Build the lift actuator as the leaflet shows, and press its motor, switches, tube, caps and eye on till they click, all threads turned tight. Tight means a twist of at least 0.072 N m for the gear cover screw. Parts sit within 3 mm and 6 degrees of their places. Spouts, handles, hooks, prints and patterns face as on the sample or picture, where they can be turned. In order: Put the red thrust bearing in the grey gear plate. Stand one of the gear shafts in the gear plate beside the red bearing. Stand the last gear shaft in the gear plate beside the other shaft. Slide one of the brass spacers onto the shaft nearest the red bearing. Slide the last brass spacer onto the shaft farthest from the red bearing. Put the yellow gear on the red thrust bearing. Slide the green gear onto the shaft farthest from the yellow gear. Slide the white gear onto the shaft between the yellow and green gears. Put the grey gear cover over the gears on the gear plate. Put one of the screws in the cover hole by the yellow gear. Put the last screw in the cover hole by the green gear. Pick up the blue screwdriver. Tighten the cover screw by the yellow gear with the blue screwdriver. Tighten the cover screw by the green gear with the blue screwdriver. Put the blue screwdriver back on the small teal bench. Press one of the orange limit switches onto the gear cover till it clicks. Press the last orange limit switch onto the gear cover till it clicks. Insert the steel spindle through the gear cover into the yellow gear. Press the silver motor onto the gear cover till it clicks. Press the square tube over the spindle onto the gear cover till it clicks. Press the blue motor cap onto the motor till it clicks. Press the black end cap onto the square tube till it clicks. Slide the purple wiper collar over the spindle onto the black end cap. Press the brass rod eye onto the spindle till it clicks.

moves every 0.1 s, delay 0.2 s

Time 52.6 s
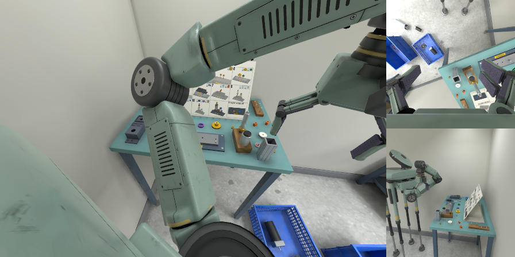C543 R557545295500600500416500554120e482528319

hold
R500497500
R500490500e500491500
R500484500e500483500
R500482500e499480501
R500487500e499486501
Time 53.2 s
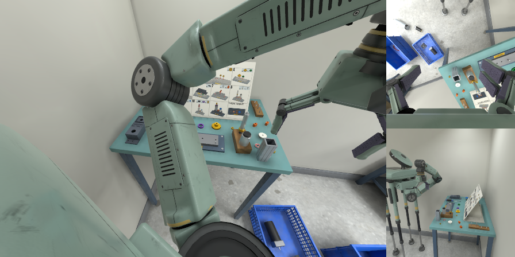C543 R557544295500600500416500554120e482529319

hold
hold
hold
hold
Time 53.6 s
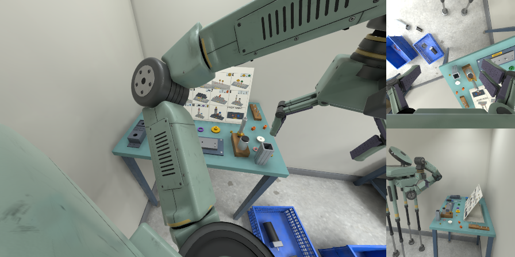C543 R557546295500600500416500554120e482528319

hold
B501499502
B507495511
B517488525
B528480541
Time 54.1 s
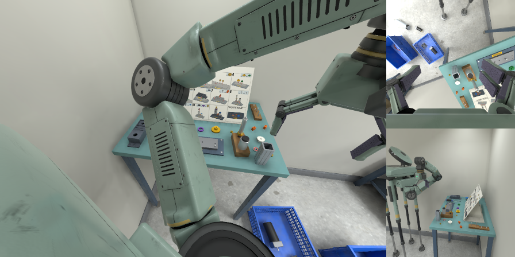C543 R557545295500600500416500554120e482528319

B538474555
B544470564
B548468570
B548468570
